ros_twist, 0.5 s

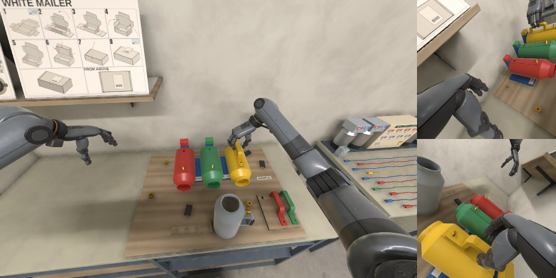R 634 -204 222, 1 1 -100, -2 100 1, 33, tips 17 22 124, 26 71 125, 6 71 125, -13 40 66. L 539 364 337, 0 1 -100, -91 42 0, 87, tips 17 5 123, 28 -98 125, 6 -99 125, -17 -99 121. Base. Head -5 41. Camera 134 -7 723, 75 -6 -66, -9 -100 0

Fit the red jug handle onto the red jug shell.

right_twist: {linear: {x: -0.002, y: -0.001, z: 0.044}, angular: {x: 0.00, y: 0.00, z: 0.00}}
right_gripper: {position: 0.033}
right_thumb: {thumb_x: 0.000, thumb_y: 0.000, thumb_z: 0.000}
right_index: {index_x: 0.000, index_y: 0.000, index_z: 0.000}
right_middle: {middle_x: 0.000, middle_y: 0.000, middle_z: 0.000}
right_ring: {ring_x: 0.000, ring_y: 0.000, ring_z: 0.000}
left_twist: {linear: {x: 0.000, y: 0.000, z: 0.000}, angular: {x: 0.00, y: 0.00, z: 0.00}}
left_gripper: {position: 0.087}
left_thumb: {thumb_x: 0.000, thumb_y: 0.000, thumb_z: 0.000}
left_index: {index_x: 0.000, index_y: 0.000, index_z: 0.000}
left_middle: {middle_x: 0.000, middle_y: 0.000, middle_z: 0.000}
left_ring: {ring_x: 0.000, ring_y: 0.000, ring_z: 0.000}
cmd_vel: {linear: {x: 0.000, y: 0.000}, angular: {z: 0.000}}
head: {pan: 0.00, tilt: 0.00}
